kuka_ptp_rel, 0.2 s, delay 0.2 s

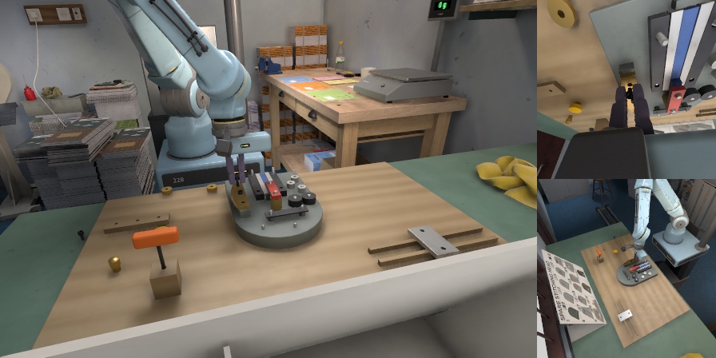R joints 29 35 56 127 -68 45 -124, 460 94 80, 12 0 -99, 0 100 0, 8. Torso joints 507. Camera 1021 46 349, -88 19 -44, 23 97 -4

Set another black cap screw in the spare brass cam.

PTP_REL {A1 0.04, A2 -0.04, A3 0.05, A4 0.02, A5 0.03, A6 0.01, A7 -0.02}
GRIP(0.0)
